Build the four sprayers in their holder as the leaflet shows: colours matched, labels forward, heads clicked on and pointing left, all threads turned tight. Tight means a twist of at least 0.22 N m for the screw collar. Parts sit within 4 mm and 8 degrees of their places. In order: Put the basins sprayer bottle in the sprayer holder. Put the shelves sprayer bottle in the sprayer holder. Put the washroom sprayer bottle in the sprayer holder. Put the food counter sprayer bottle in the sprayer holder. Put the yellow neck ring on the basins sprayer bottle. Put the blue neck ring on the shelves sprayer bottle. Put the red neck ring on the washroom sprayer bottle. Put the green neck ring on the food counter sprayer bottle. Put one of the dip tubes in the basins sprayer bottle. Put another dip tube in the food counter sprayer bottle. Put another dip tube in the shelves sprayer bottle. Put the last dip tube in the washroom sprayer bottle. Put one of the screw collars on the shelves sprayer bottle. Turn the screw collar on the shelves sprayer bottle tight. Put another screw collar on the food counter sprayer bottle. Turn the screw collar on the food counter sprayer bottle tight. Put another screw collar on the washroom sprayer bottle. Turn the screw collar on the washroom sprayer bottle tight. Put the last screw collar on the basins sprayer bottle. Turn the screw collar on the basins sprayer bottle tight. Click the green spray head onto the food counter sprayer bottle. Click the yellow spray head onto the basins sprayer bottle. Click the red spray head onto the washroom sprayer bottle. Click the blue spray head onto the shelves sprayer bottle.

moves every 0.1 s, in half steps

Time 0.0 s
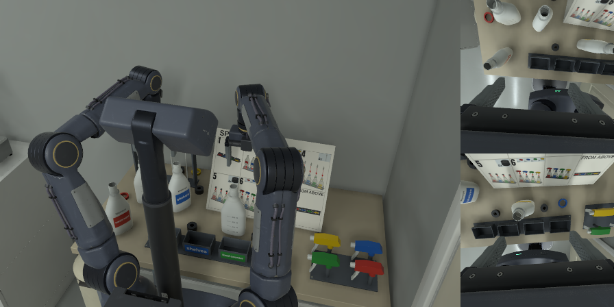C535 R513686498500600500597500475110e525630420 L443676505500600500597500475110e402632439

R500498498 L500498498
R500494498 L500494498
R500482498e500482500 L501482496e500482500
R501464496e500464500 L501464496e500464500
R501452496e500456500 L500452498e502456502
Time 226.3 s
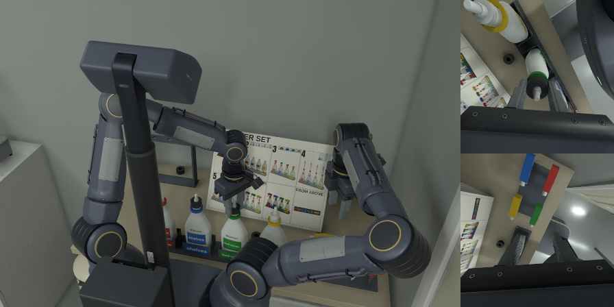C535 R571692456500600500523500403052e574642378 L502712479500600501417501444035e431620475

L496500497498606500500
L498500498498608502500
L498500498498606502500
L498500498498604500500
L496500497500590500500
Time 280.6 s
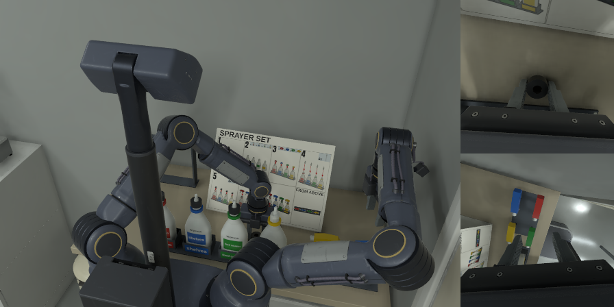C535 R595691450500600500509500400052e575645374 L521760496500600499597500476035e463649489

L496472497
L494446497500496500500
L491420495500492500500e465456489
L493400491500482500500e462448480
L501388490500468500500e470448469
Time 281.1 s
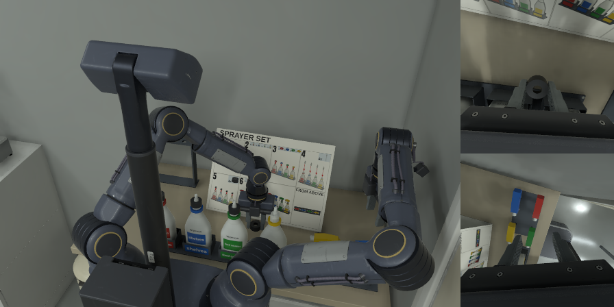C535 R595691450500600500509500400052e575645374 L520743495500600500599500483034e456639485

L516388486500458500500e485456461
L531390484500448500500e500466458
L534394477500442500500e508472457
L525398469500442500500
L518404460500446500500
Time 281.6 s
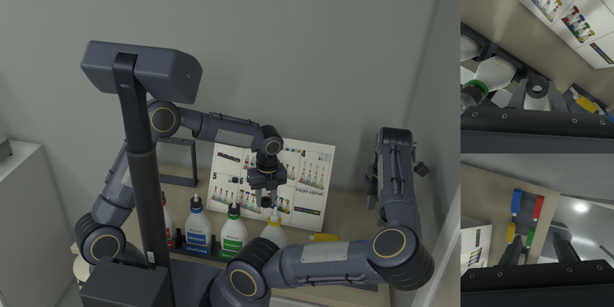C535 R595691450500600500509500400052e575645374 L527713490500600500595500532035e455629474

L511418453500452500500
L508434449500458502500
L508450447500464500500
L509468451500470500500
L508484457500476500500
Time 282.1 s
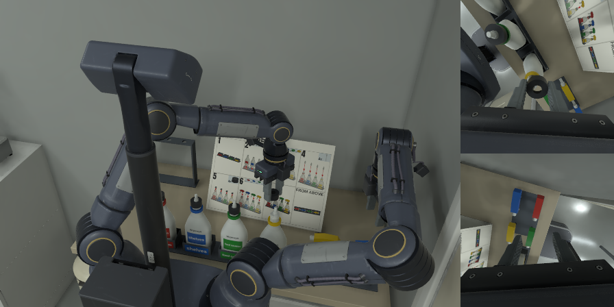C535 R595691449500600500509500400052e575645374 L531697477500600500576500565035e455623463

L505500468500482500500
L501512480500490500500
L499514490500496500500
hold
hold
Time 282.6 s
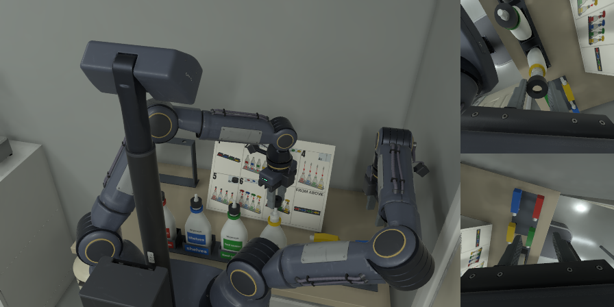C535 R595691450500600500509500400052e575645374 L532699472500600500570500572034e456623460

hold
L496508497
L496520497
L498526498
L498528498
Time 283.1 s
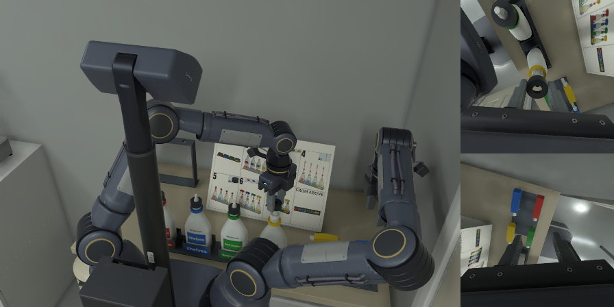C535 R595691450500600500509500400052e575645374 L532703472500600500570500572034e457624461

L496528497
L498522500
L498516500
L496512497
L496510497
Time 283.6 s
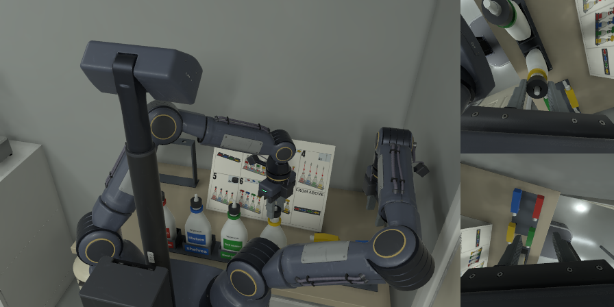C535 R595691450500600500509500400052e575645374 L532709472500600500570500572034e458625461

L498508500
L498504500
hold
hold
hold
L498502498500546500500
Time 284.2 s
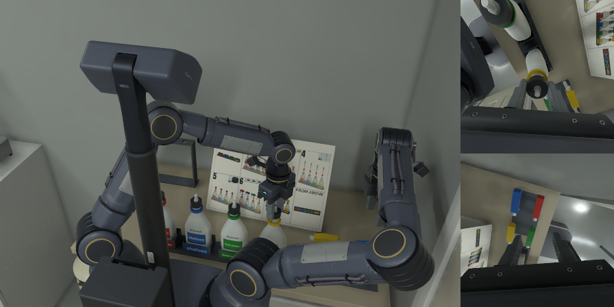C535 R595691449500600500509500400052e575645374 L532710472500600500573500568034e459625461

L498504498500592500500e495512532
L498504500500606500500
L498504500500610500500
L498504498500608498500
L498504498500608498500
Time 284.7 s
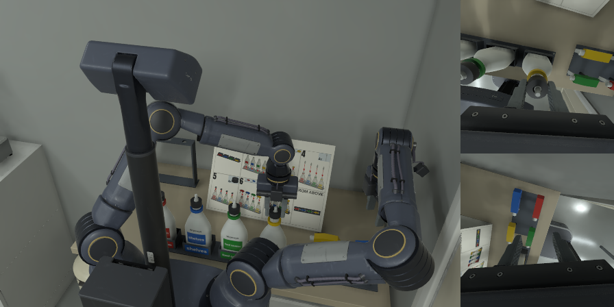C535 R595691449500600501509500400052e575645374 L532710472500600500597500476034e457628469

L498504498500608500500
L498502500500610500500e499522536
L498502500498610500500
L498504498498610500500
L498504498500610498500
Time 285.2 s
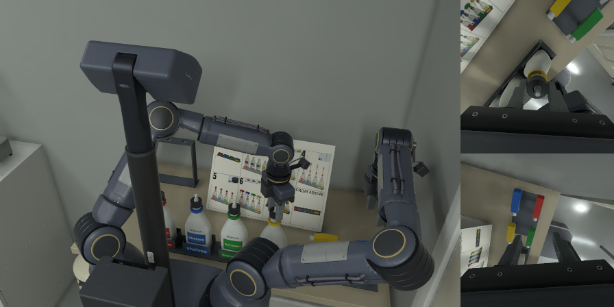C535 R595691450500600500509500400052e575645374 L532710472500600500530500404034e456633478

L496504497500610498500
L496504497500610500500
L498502498500608500500e504528529
L498502498500610500500
L496502499500608500500
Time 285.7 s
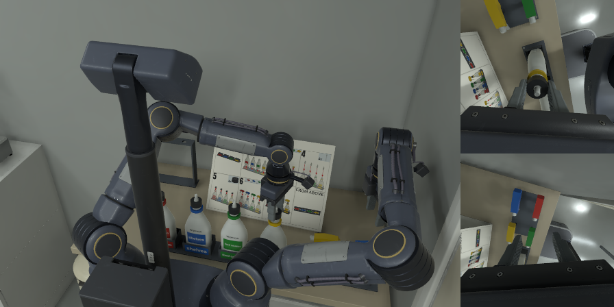C535 R595691450500600500509500400052e575645374 L532710472500600500434500425034e456638485

L496502499500610500500
L496502499500612500500
L496502499500610500500e504530525
L496502497500608500500
L496502499500608500500
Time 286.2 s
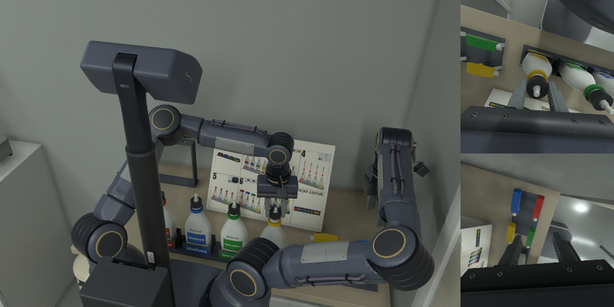C535 R595691450500600500509500400052e575645374 L532710472500600500401500517034e456645490

L496502499500610500500
L496502499500610500500
L496502499500604500500e508530517
L496502499500562500500
hold
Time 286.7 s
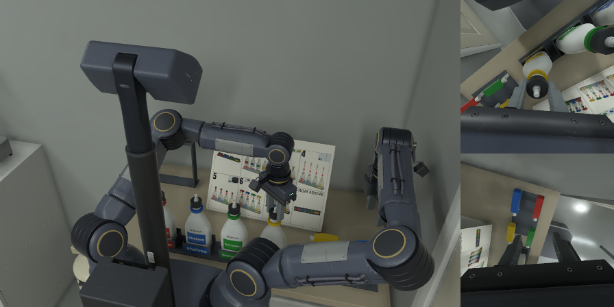C535 R595691450500600500509500400052e575645374 L532710472500600500443500582034e457650494

L496502497500504500500
hold
L498498500500500500500
hold
hold
L496498497
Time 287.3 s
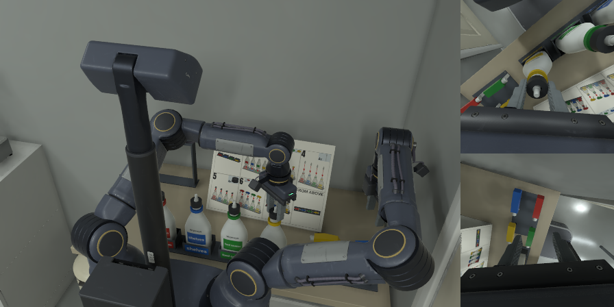C535 R595691450500600500509500400052e575645374 L532710472500600500443501582034e457651494

L496498497500500500512
hold
hold
hold
L498500498500498500500
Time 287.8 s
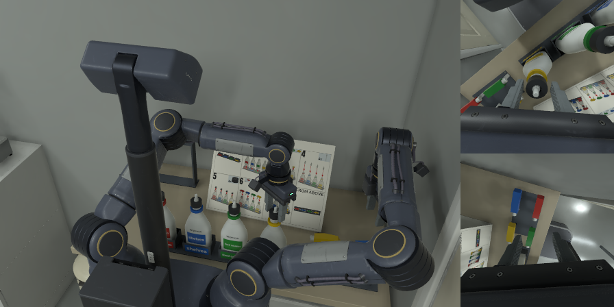C535 R595691450500600500509500400052e575645374 L532710472500600499443500582046e457650494

L498500500502462500500
L496502499502416500500
L496500497500394500500e498480486
L496500497500384500500
L498498498500384500500
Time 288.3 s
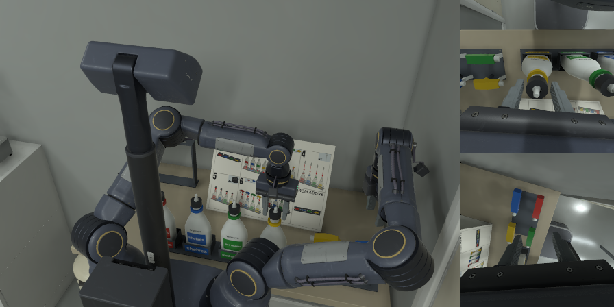C535 R595691450500600500509500400052e575645374 L532711472500600500403500523046e456646491

L498498498500384500500
L498498500500384500500e501480482
L496498499500386500500
L496500499500388500500
L498498498500386500500
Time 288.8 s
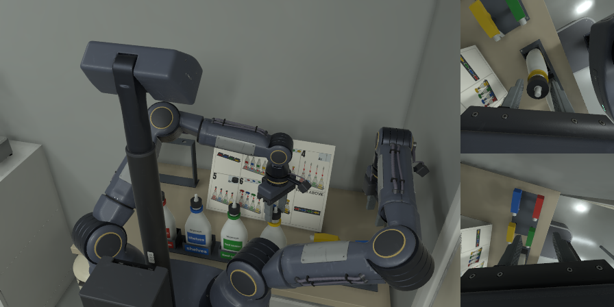C535 R595691450500600500509500400052e575645374 L532711472500600500435500424046e456639485

L498498498500384500500e504480476
L496498497500386500500
L496500499500384500500
L498498500500386502500
L498498498500384500500
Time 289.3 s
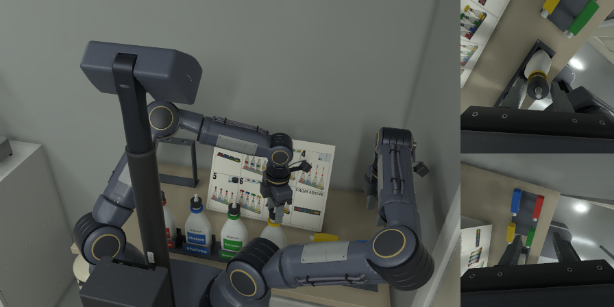C535 R595691450500600500509500400052e575645374 L532711472500600500538500408046e456633478

L498498498500386500500e504484474
L496498499500386500500
L496500499500384500500
L496498497502386500500
L498498498502388500500e508490471
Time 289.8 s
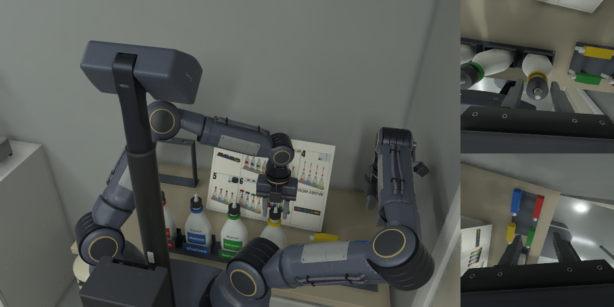C535 R595691450500600500509500400052e575645374 L532711472500600500600500490046e457628469

L498498498500384500500
L498500500500388500500
L498498500500424500500
L496498497500468500500
hold
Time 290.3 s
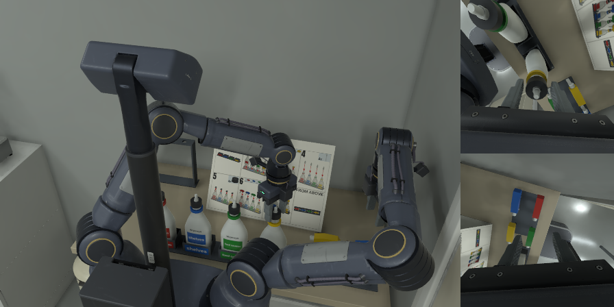C535 R595691449500600500509500400052e575645374 L532711472500600500577501563046e459626463

hold
L498498500500502498460
L498498500500502498460
L496498499500500500460
hold
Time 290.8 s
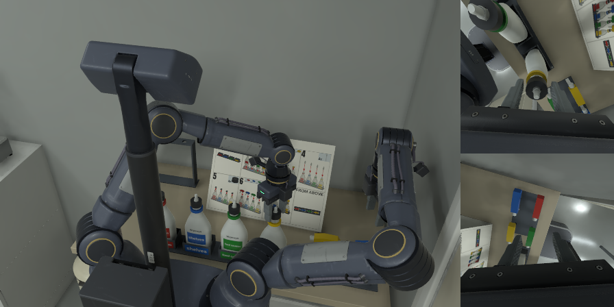C535 R595691450500600500509500400052e575645374 L532711472500600500577500563043e458626463

L498500498500500500460
L498500498500500500490
L498500498500504500490
L498500498500540500490
L496500497500586500500
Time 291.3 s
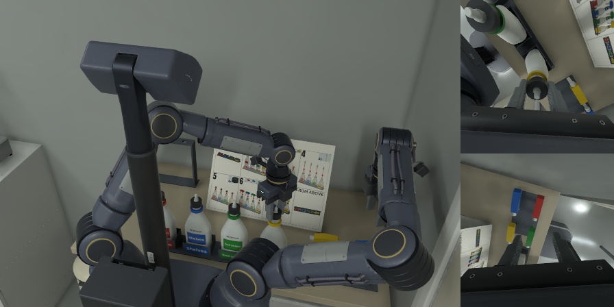C535 R595691449500600500509500400052e575645374 L532711472500600500585500553034e458626464

L496500499500610500500
L496500499500614500500
L498500498500616500500e496518538
L498500498500616500500
L496500499498614500500
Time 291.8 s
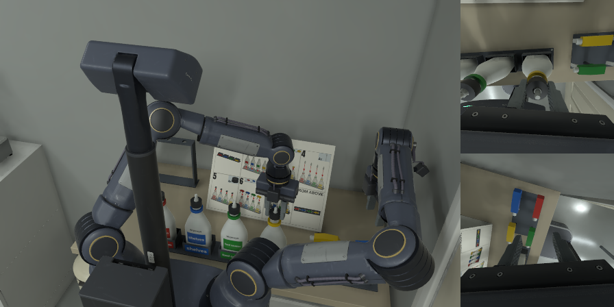C535 R595691450500600500509500400052e575645374 L532711472500600500588500452034e457630473

L496500499500616500500
L496500497500614500500
L498500498500616500500e501526533
L498500498500614500500
L496500499500614500500
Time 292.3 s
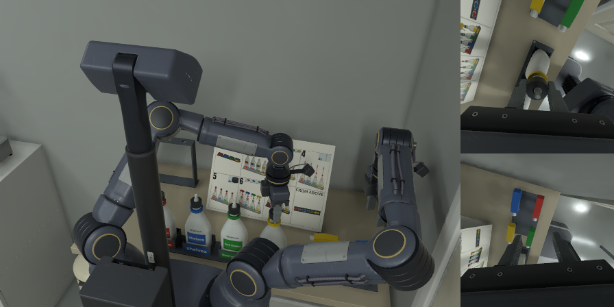C535 R595691450500600500509500400052e575645374 L532711472500600500497500400034e456635481

L496500499500614500500
L496500497500614500500
L498500498500614500500e504528527
L498500500500614500500
L496500499500616500500
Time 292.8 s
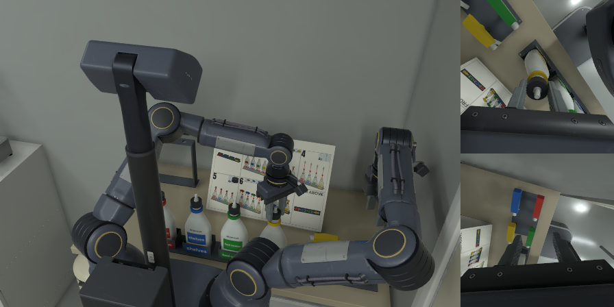C535 R595691450500600500509500400052e575645374 L532711472500600500410500456034e456642488

L496500497500616500500
L498500498500614500500e505530519
L498500500500616500500
L498500500500616498500
L496500499500616498500e506528517
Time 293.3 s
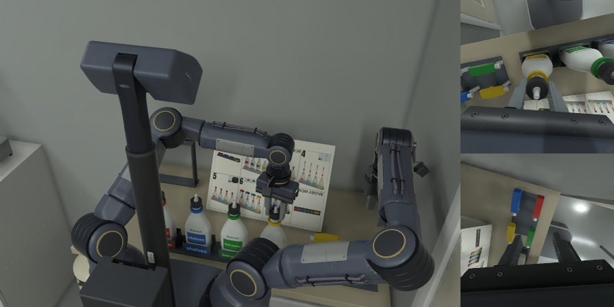C535 R595691450500600500509500400052e575645374 L532711472500600500420500559034e457648493

L498500498500616498500
L498500500500612500500
L498500498500576500500
L498500498500532498500
hold
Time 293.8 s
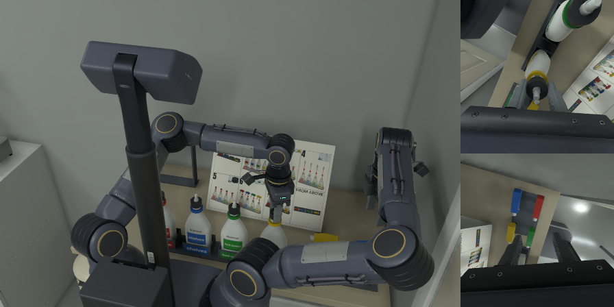C535 R595691450500600500509500400052e575645374 L532711472500600500485500599034e457653496

hold
L498500500500498500512
hold
hold
hold
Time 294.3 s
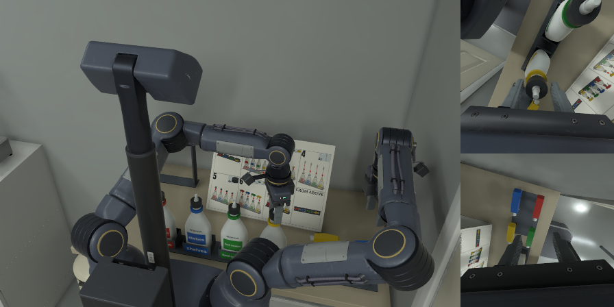C535 R595691450500600500509500400052e575645374 L532711472500600500485500599046e457653496

L496498497500498498500
L496498497500462500500e500496498
L496498499500416500500
L498498500502392500500e500480488
L498498498502386500500
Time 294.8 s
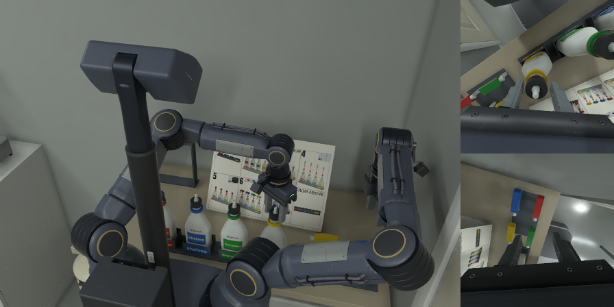C535 R595691450500600500509500400052e575645374 L532711472500600500430500571046e457650494

L498498498500388500500
L496498497500386500500
L496498497500386500500e499478482
L498498498500388500500
L498498500500388500500
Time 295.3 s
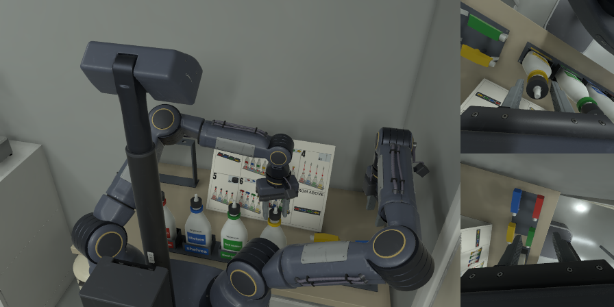C535 R595691450500600500509500400052e575645374 L532711472500600500404500471046e456644489

L498498498500386500500e501478480
L496498499502386500500
L496498499502386500500
L496498497500388500500
L498500498500388500500e503484478
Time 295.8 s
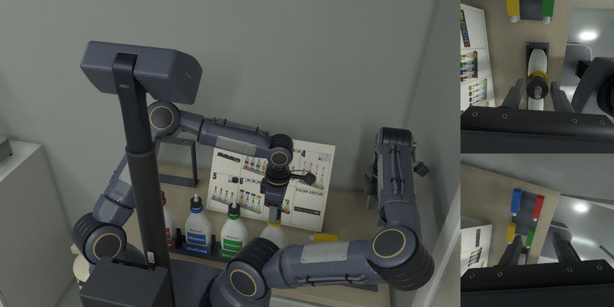C535 R595691449500600500509500400052e575645374 L532711472500600500480500402046e456636482

L498498500500388500500
L498498500500388500500
L498498498500388500500
L496498497500386500500
L496498499500386500500e504484474
